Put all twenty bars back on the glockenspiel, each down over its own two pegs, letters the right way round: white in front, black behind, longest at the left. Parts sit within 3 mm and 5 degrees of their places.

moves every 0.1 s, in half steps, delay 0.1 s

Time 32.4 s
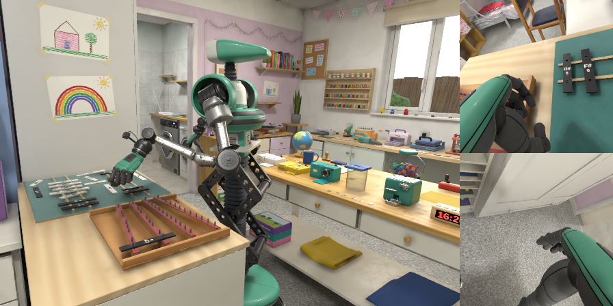C512 R449593691525597505407523530096t515488623i521606624m504606625r487607622l472604602e535575668 L396592521482598510548500588016t518475606i517431608m506457574r490459566l479461560e498566524

L445498593500534500500
L445500591500534500500
L445506591500534500500
L448516587502532500500
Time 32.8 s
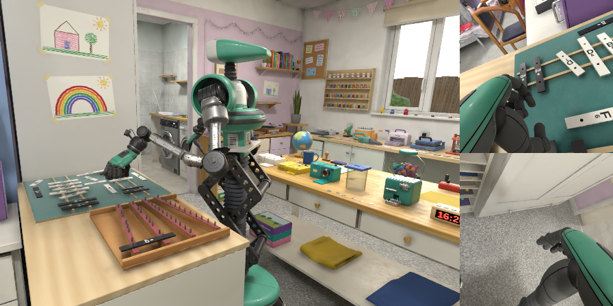C512 R449593691525597505407523530096t515488623i521606624m504606625r487607622l472604602e535575668 L384592541485598514568500573016t518475606i517431608m506457574r490459566l479461560e485568523

L455534573502526500500
L467550555502520500500
L482548531502512500500
L494536511
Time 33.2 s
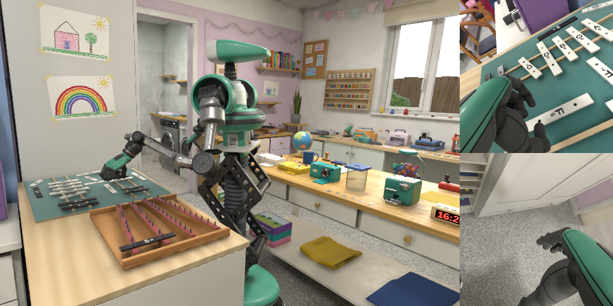C512 R449593691525597505407523530096t515488623i521606624m504606625r487607622l472604602e535575668 L377601554488598516579499561016t518475606i517431608m506457574r490459566l479461560e479570526

L500518500
L500506498
Le499496494
hold
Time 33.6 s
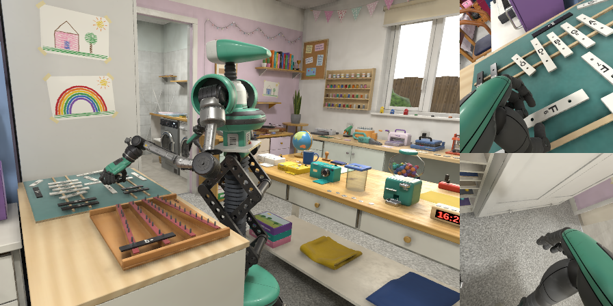C512 R449593691525597505407523530096t515488623i521606624m504606625r487607622l472604602e535575668 L377603554488598517579499561016t518475606i517431608m506457574r490459566l479461560e480570526

L500500500
L500502502
L493504505
L486510509
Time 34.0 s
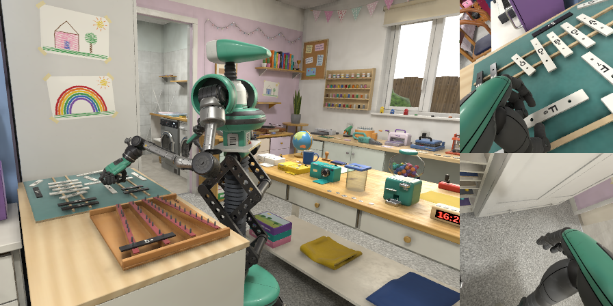C512 R449593691525597505407523530096t515488623i521606624m504606625r487607622l472604602e535575668 L376604554488598517579499562016t518475606i517431608m506457574r490459566l479461560e479570526

L479518514498502502500
L475526513
L482524509
L493520505
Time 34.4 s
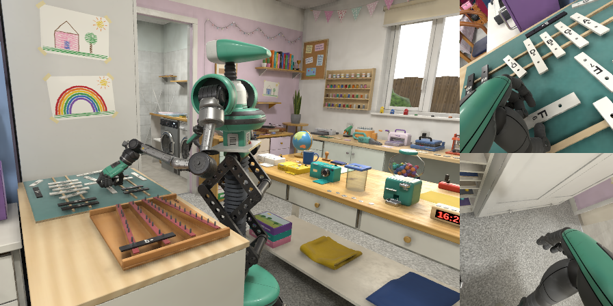C512 R449593691525597505407523530096t515488623i521606624m504606625r487607622l472604602e535575668 L372609557488598516579500561016t518475606i517431608m506457574r490459566l479461560e476571529

hold
L500504500
Lt499501500
Lt500495500i501505500
hold
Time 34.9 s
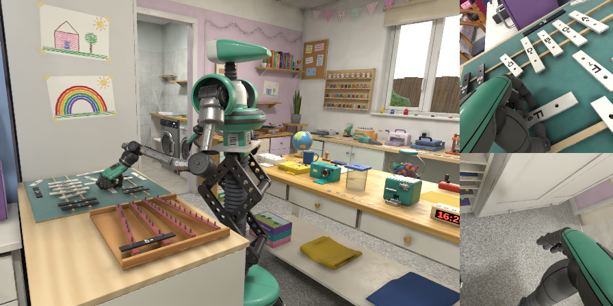C512 R449593691525597505407523530096t515488623i521606624m504606625r487607622l472604602e535575668 L371610557487598516579500561016t517475606i517431608m506457574r490459566l479461560e475571529

Li500505500
Li500505500
Lt500499500i501505500
Lt499502500i500502499
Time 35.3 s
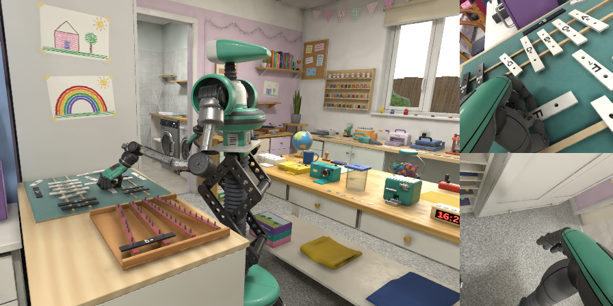C512 R449593691525597505407523530096t515488623i521606624m504606625r487607622l472604602e535575668 L371610557487598516579500561008t518470606i518437608m506457574r490459566l479461560e476571529

Lt500498498i501504497m500500498r500500499l500499498
Lm500500497r500500497l501500497
Li500502499m500500497l501500497
Lt500496498i500505498m500500497r500500497l500500498
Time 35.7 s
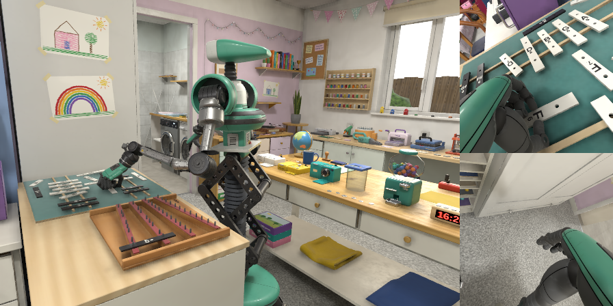C512 R449593691525597505407523530096t515488623i521606624m504606625r487607622l472604602e535575668 L372610557487598516579500561008t518470606i518438608m506457572r490459564l479461557e476571529

Lt500496498i501506498m500500497r500500497l500499498
Lt500495498i501507498m500500497l500499498
Li501508497r500499498
L500494498t500494497m500499498r500499498l500499498
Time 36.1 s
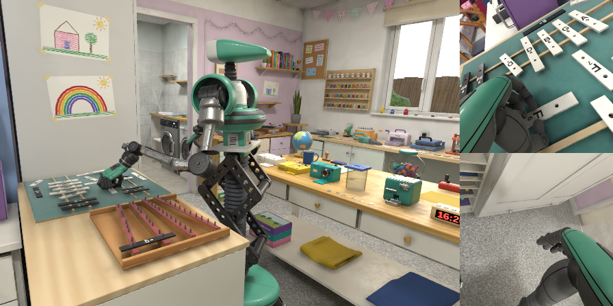C512 R449593691525597505407523530096t515488623i521606624m504606625r487607622l472604602e535575668 L372610557487598516579501561007t518470607i518438608m506457568r490460561l479460555e476571529

L500480498t501493496i502509496m500499498r500499498
L503456495500498500500
L509432485500494500500t501492496i502510495m500499498r500499498l500499498
L523424466500486500500e504492482
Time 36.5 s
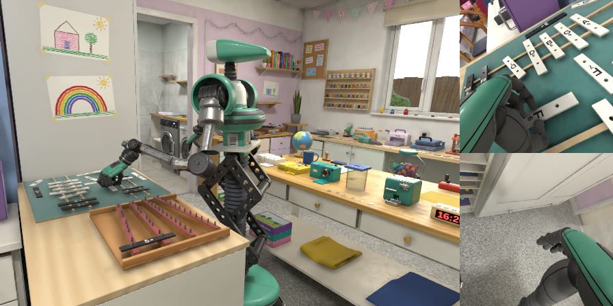C512 R449593691525597505407523530096t515488623i521606624m504606625r487607622l472604602e535575668 L372605556487598516579501561007t518470607i518438608m506456566r490458559l478459553e475570529

L538436440500478500500
L551458420500470498500m500500498r499499499
L557480409502464498500
L558494405500462500500
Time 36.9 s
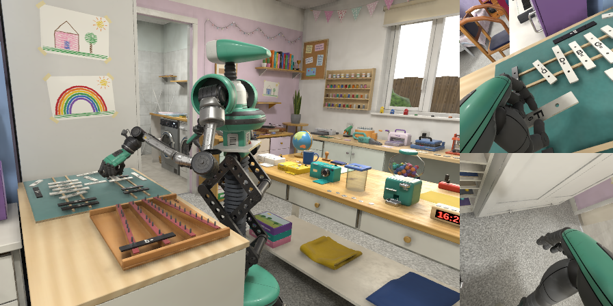C512 R449593691525597505407523530096t515488623i521606624m504606625r487607622l472604602e535575668 L380592542484598514566500575008t518470607i518438608m506455563r490457557l478458551e483569525

L558500404500462500500
L560502404500462500500e556492497
L564502407500462500500e555490499
L567500409498462500500e554492507
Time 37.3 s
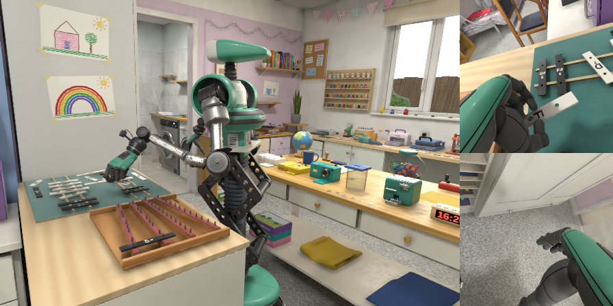C512 R449593691525597505407523530096t515488623i521606624m504606625r487607622l472604602e535575668 L393591522480598510543500590008t518470607i518438608m506455563r490457557l478458551e496568525

L573500413498462498500e553494513
L576502417500462498500e552492516
L581502422500460500500e552488516
L586500427500460500500e557476499
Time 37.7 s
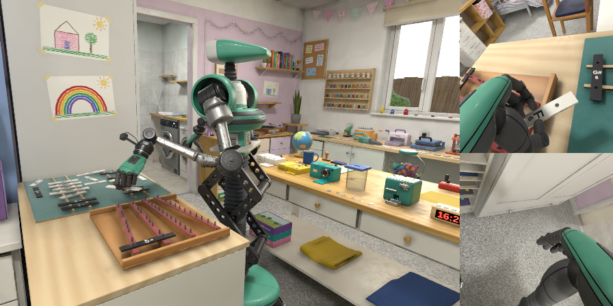C512 R449593691525597505407523530096t515488623i521606624m504606625r487607622l472604602e535575668 L409591503479598504516499599008t518470607i518438608m506455563r490457557l478458551e507566528

L589500432500462500500e562464484
L592500439498462500500e566448475
L595500444498462500500e564448486
L596500448500462500500e556466515
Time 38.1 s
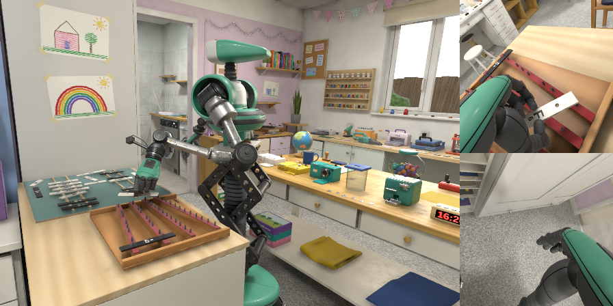C512 R449593691525597505407523530096t515488623i521606624m504606625r487607622l472604602e535575668 L428592488478598497487500599008t518470607i518438608m506455563r490457557l478458551e521556525

L599500453500462500500e550482536
L599500453500462500500e545486542
L601502453500464498500e539486540
L597504454500466498500e531488539
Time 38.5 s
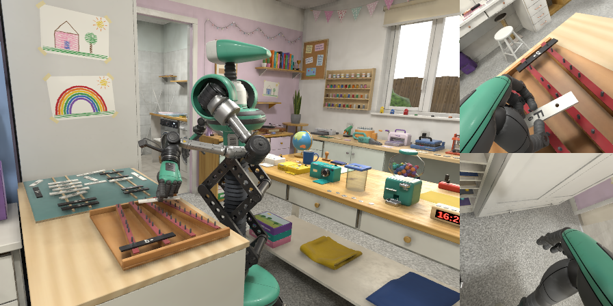C512 R449593691525597505407523530096t515488623i521606624m504606625r487607622l472604602e535575668 L450592478479597491460499592008t518470607i518438608m506455563r490457557l478458551e531552534

L588510458500468500500e530478522
L567518469500474500500e526470503
L541520480498484498500e518474493
L518516491e510482492
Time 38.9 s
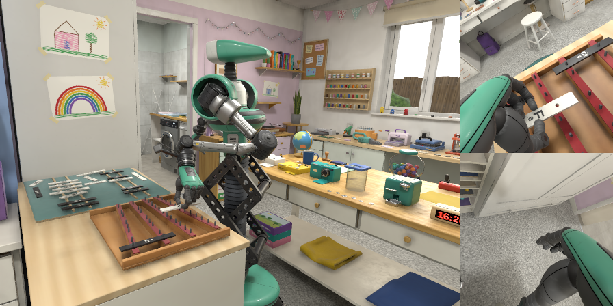C512 R449593691525597505407523530096t515488623i521606624m504606625r487607622l472604602e535575668 L467594470482597487442499581008t518470607i518438608m506455563r490457557l478458551e537547536

L505508497500498500500e504492493
L500502500
hold
hold
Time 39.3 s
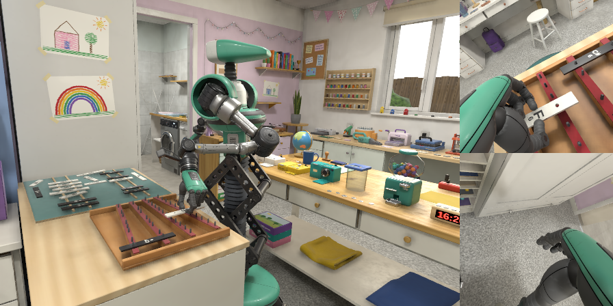C512 R449593691525597505407523530096t515488623i521606624m504606625r487607622l472604602e535575668 L468596469482597487440500580008t518470607i518438608m506455563r490457557l478458551e538546535

Lt500491495r500500499
L500500500
L503502496500502500500
L505506493
L505508495500502500500
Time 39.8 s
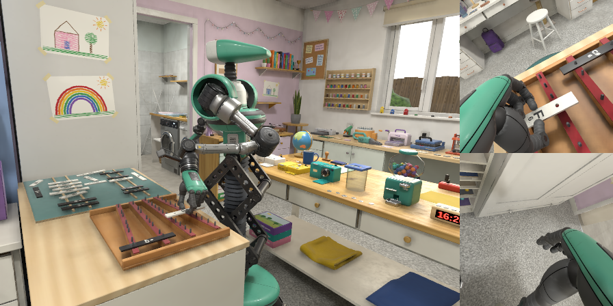C512 R449593691525597505407523530096t515488623i521606624m504606625r487607622l472604602e535575668 L469597468482597487441500581008t518470607i518438608m506455563r490457556l478458551e538546536

L502510498
L502510500
L500510500
L500512500
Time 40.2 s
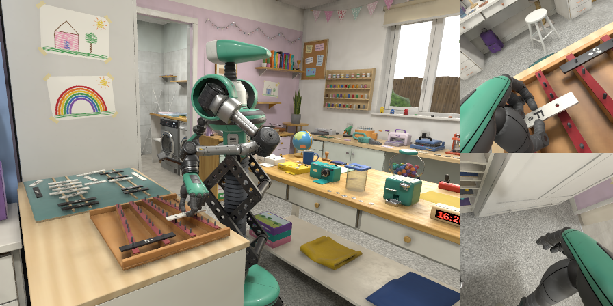C512 R449593691525597505407523530096t515488623i521606624m504606625r487607622l472604602e535575668 L469599468482597487441500581008t518470607i518438608m506455563r490457556l478458551e538546536

L498514500
L500512500
L500508500t500493497i501507497
Lt500498499i500503499
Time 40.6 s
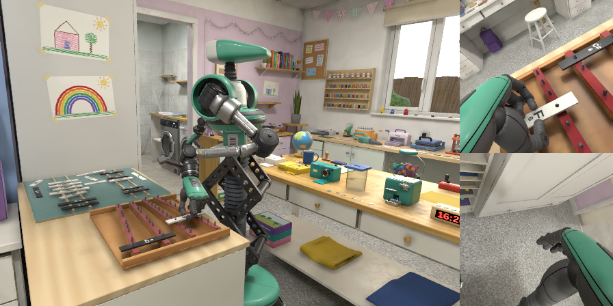C512 R449593691525597505407523530096t515488623i521606624m504606625r487607622l472604602e535575668 L469602468482597487441500581008t518470607i518438608m506455563r490457556l478458551e537547537

Lt500501500i500499500
Lt500502500
Lt500503501i500497500
Lt499504500i499494499m500501504r500502502l500501501
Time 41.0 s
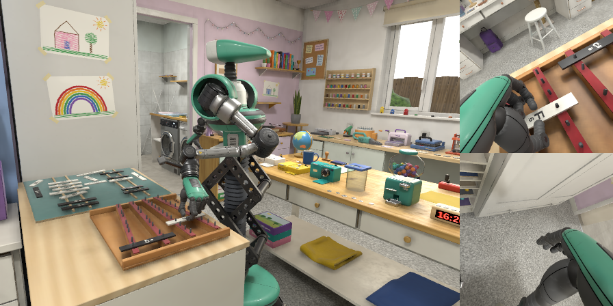C512 R449593691525597505407523530096t515488623i521606624m504606625r487607622l472604602e535575668 L469602468482597487441500581010t518472607i518437608m506455563r490457556l478458551e537547537

Lm500502507r501503504l501502505
Lt499501499m500502507r500501506l500501503
Lm500500506r500500504l500501502
Lm500499504r500500502l501502503
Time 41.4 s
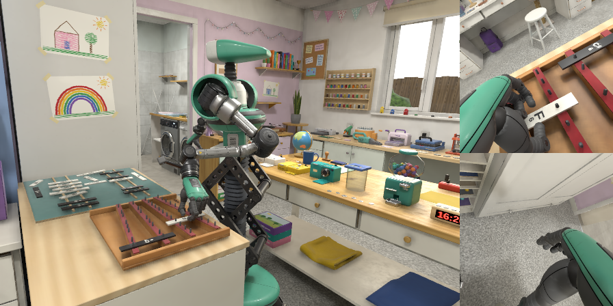C512 R449593691525597505407523530096t515488623i521606624m504606625r487607622l472604602e535575668 L469602468482597487441500581014t517474607i517432607m506457571r490459562l478460555e537547537

Li500501500m500499503r500500502
Lm500500502r500500502
Lr500500502l500500502
L500498500t500501500i500499500r500500502
L500488500r500500502l500499501
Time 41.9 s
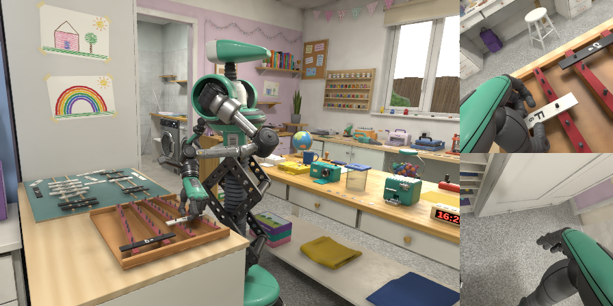C512 R449593691525597505407523530096t515488623i521606624m504606625r487607622l472604602e535575668 L469602468482597487441500581014t517474606i517432607m506457574r490460565l479462559e537547537

L495474503500502500500t500501500l500499501
L479458514500506498500i500499500e501490484
L456452526500512498500e493494474
L433464540500518500500e482504468
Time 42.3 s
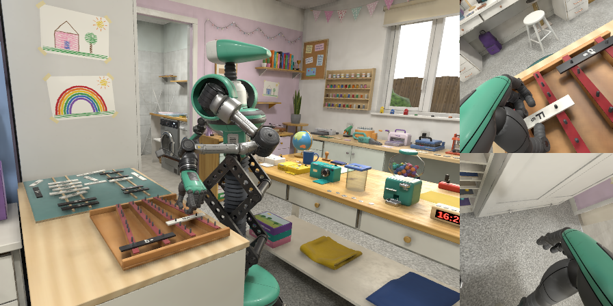C512 R449593691525597505407522530096t515488623i521606624m504606625r487607622l472604602e535575668 L465594471482598488445500584016t517475606i517431608m506457574r490460566l479461560e537546534

L415480548500524500500e470516465
L408492551500526500500e459522461
L406496553500526500500e451522458
L408500553500526500500e445524460
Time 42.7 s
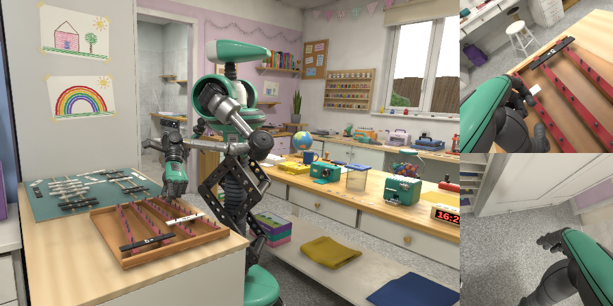C512 R449593691525597505407523530096t515488623i521606624m504606625r487607622l472604602e535575668 L445591482480598491461500592016t517475606i517431608m506457574r490460566l479461560e529550525

L408500553502526500500e439522459
L408500553502524500500e435522460
L408498553500524500500e430522463
L410498553500526500500e427518467
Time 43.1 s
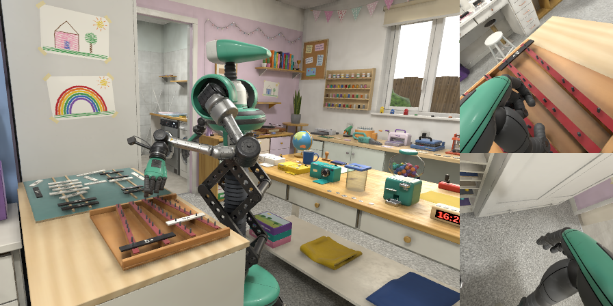C512 R449593691525597505407523530096t515488623i521606624m504606625r487607622l472604602e535575668 L425591493479598495479500598016t517475606i517431608m506457574r490460566l479461560e515555517

L413500558502528500500e428514471
L418500565502528500500e429514478
L422498572500528500500e428512483
L429498578500528500500e433510489
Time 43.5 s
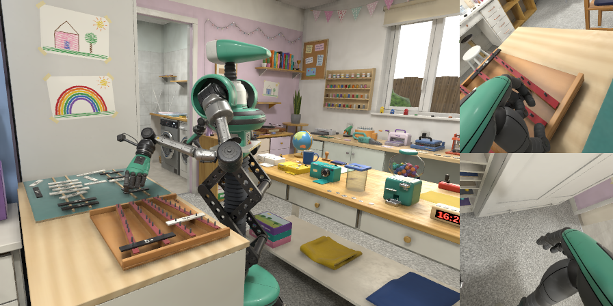C512 R449593691525597505407523530096t515488623i521606624m504606625r487607622l472604602e535575668 L409591505479598499497500600016t517475606i517431608m506457574r490460566l479461560e502557512

L438498585502530500500e438508494
L449500592502530500500
L456500595500530500500
L468500600500530500500
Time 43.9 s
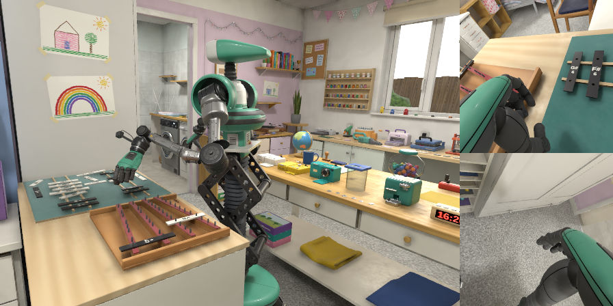C512 R449593691525597505407523530096t515488623i521606624m504606625r487607622l472604602e535575668 L395591527480598504521501598016t517475606i517431608m506457574r490460566l479461560e485560511

L477500604502528500500
L487500606502528500500e458512516
L493500607502528500500e459512520
L499500606502526500500e464516527
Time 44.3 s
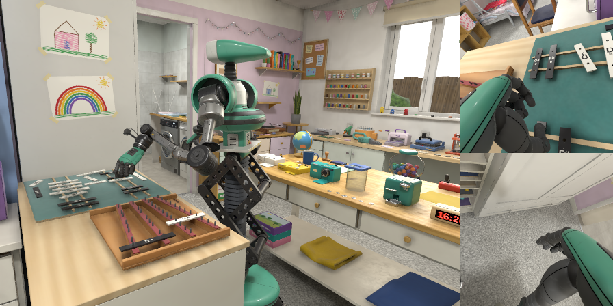C512 R449593691525597505407523530096t515488623i521606624m504606625r487607622l472604602e535575668 L391591549481598508541501591016t517475606i517431608m506457574r490460566l479461560e475562515

L503500607502526500500e467518534
L505500607502526498500e465518540
L505500607502526498500e467520544
L503500607502526500500e466520548
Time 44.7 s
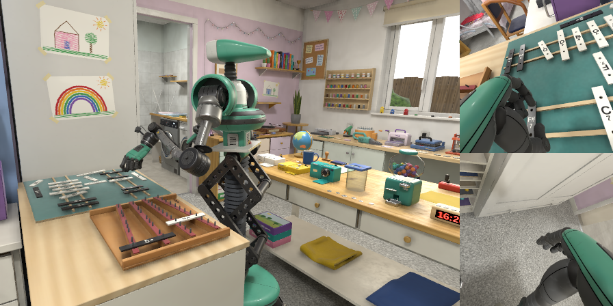C512 R449593691525597505407523530096t515488623i521606624m504606625r487607622l472604602e535575668 L392591573483598512558500582016t517475606i517431608m506457574r490460566l479461560e467566524

L503502605502526500500e467518553
L503508605502524500500e471516553
L502518600500524500500
L502536582500520500500
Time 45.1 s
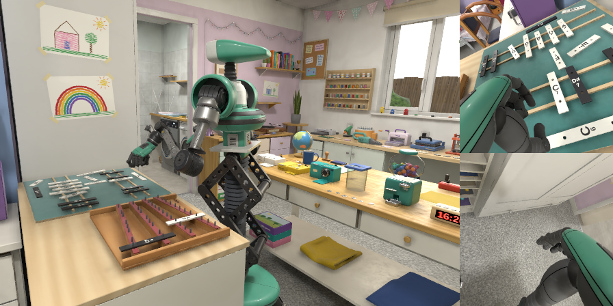C512 R449593691525597505407523530096t515488623i521606624m504606625r487607622l472604602e535575668 L393593596486598514572500569016t517475606i517431608m506457574r490460566l479461560e460570536

L502552560502514500500
L502548533502508498500
L500534510
L500518500502502500500
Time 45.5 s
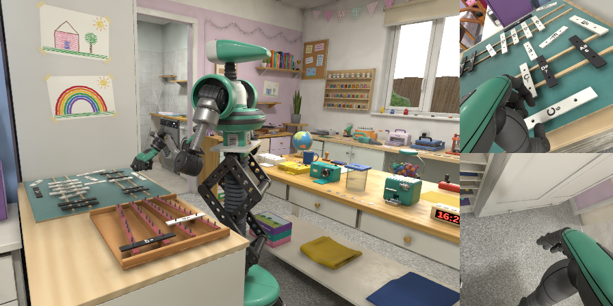C512 R449593691525597505407523530096t515488623i521606624m504606625r487607622l472604602e535575668 L393603604487598515577500564016t517475606i517431608m506457574r490460566l479461560e461572540

hold
hold
hold
L493504505
L484508511
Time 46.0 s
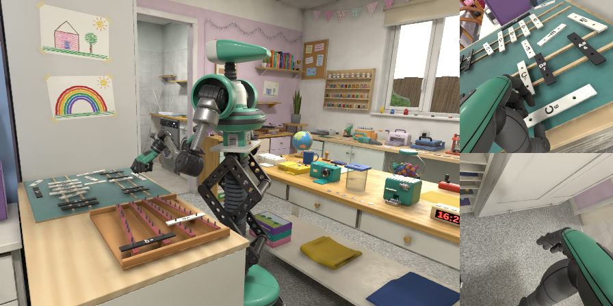C512 R449593691525597505407523530096t515488623i521606624m504606625r487607622l472604602e535575668 L393603604487598516577500564016t517475606i517431608m506457574r490460566l479461560e461572540

L474514515
L470520516
L479524512
L491520504
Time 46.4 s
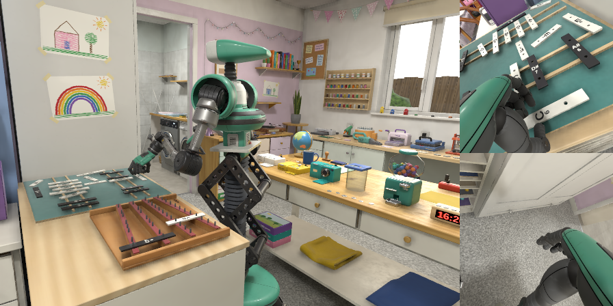C512 R449593691525597505407523530096t515488623i521606624m504606625r487607622l472604602e535575668 L388607608487598516577500564016t517475606i517431608m506457574r490460566l479461560e459572544

hold
L502502498
hold
L500500500t500495500i500505500
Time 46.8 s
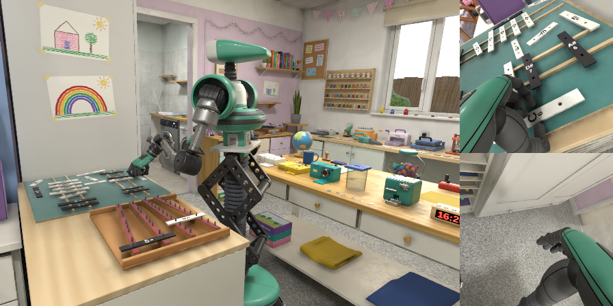C512 R449593691525597505407523530096t515488623i521606624m504606625r487607622l472604602e535575668 L387609608487598516577500564016t517475606i517431608m506457574r490460566l479461560e459572544

hold
Li500505500
Li501505500
L500500500t500499500i500505500
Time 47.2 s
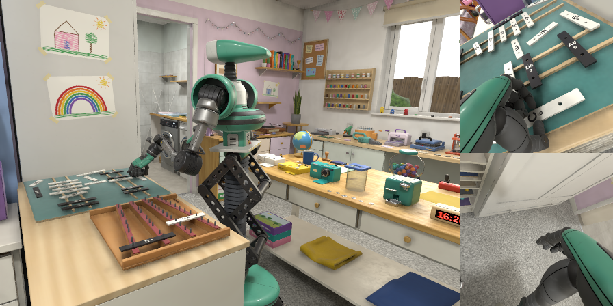C512 R449593691525597505407523530096t515488623i521606624m504606625r487607622l472604602e535575668 L387609608487598516577500564009t517470607i518436608m506457574r490460566l479461560e459572544

Lt501498500i501505500
Lt500500499i500502499
Lt501497497i501505497m500500498r500500498l500500498
Lt501493496i502508495m500500497r500500497l501500497
Lt501491496m500500497r500500497
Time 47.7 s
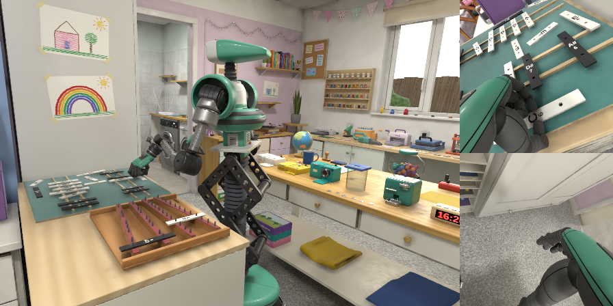C512 R449593691525597505407523530096t515488623i521606624m504606625r487607622l472604602e535575668 L387609608487598516577500564008t517470606i518438608m506457574r490460566l478461559e459572544

Lt500492496m500500497r500500497l501499497
Li501509495m500500497r500500497
Lm500500497r500500497l500500498
Lm500500497r500500497l500500498
